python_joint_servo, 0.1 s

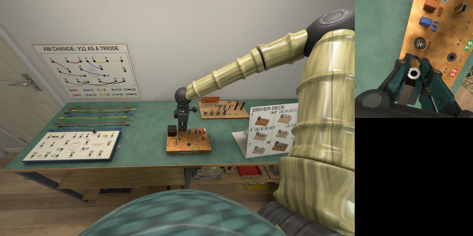R joints 124 36 43 122 -77 -56 -10, 613 -141 101, 0 -1 -100, -99 17 0, 19. Torso joints 649. Base. Camera 130 -17 680, 69 -13 -71, -19 -98 0
arm.servo_j([2.163, 0.623, 0.748, 2.128, -1.352, -0.973, -0.166])
arm.gripper.move(0.019)
torso.move(0.649)
base.move(0.000, 0.000, 0.000)

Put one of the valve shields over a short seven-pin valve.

arm.servo_j([2.150, 0.616, 0.734, 2.128, -1.374, -0.951, -0.153])
arm.gripper.move(0.000)
